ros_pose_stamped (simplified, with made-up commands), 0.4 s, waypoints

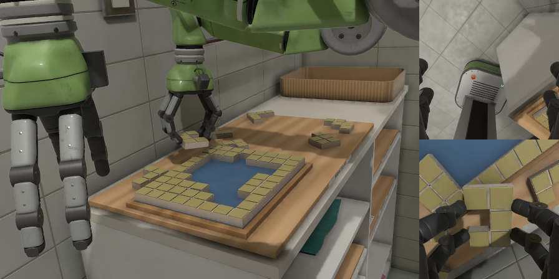R 546 -324 81, 8 4 -100, 84 53 9, 46, tips 18 -31 146, 18 31 146, -18 31 146, -18 -30 146. L 555 132 168, 0 0 -100, 30 -95 0, 126, tips 18 74 147, 18 -74 147, -18 -74 147, -18 74 147. Base. Camera 356 451 330, 18 -93 -31, -98 -16 -8
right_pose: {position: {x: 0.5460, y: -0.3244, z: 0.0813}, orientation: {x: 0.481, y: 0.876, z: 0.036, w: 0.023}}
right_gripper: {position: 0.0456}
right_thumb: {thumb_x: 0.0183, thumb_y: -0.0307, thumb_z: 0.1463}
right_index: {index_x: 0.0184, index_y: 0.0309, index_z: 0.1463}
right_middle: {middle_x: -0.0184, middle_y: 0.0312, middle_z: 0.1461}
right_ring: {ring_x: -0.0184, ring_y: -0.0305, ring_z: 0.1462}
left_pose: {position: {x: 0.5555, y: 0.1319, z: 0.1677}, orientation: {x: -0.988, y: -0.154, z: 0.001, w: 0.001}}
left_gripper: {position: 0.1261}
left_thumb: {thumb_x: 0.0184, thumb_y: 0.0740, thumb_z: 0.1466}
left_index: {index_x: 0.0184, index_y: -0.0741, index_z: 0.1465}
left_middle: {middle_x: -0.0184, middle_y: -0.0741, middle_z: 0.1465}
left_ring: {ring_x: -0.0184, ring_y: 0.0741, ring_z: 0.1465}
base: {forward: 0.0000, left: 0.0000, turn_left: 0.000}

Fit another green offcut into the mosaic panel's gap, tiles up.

right_pose: {position: {x: 0.5059, y: -0.2847, z: 0.0787}, orientation: {x: 0.713, y: 0.698, z: 0.052, w: 0.055}}
right_gripper: {position: 0.0309}
right_thumb: {thumb_x: 0.0183, thumb_y: -0.0169, thumb_z: 0.1427}
right_index: {index_x: 0.0184, index_y: 0.0089, index_z: 0.1405}
right_middle: {middle_x: -0.0184, middle_y: 0.0109, middle_z: 0.1407}
right_ring: {ring_x: -0.0184, ring_y: -0.0099, ring_z: 0.1406}
left_pose: {position: {x: 0.5553, y: 0.1321, z: 0.1679}, orientation: {x: -0.988, y: -0.154, z: 0.001, w: 0.001}}
base: {forward: 0.0001, left: 0.0001, turn_left: 0.000}
